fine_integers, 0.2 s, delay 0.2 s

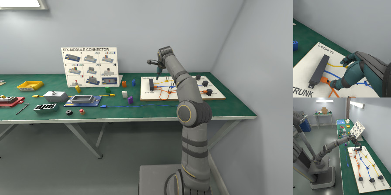R 637 54 130, 5 14 -99, 95 -30 0, 55, tips 13 5 104, 17 73 106, 4 73 106. Base. Camera 24 156 475, 75 -2 -66, -3 -100 0
63745,5424,13033,-24612,-17970,-1880,5542,1298,520,10437,1740,7334,10577,372,7309,10558,0,0,0

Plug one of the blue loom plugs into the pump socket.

62871,6336,13206,-24622,-18478,-1359,5520,1315,550,10434,1749,7373,10540,377,7331,10560,-6,8,6
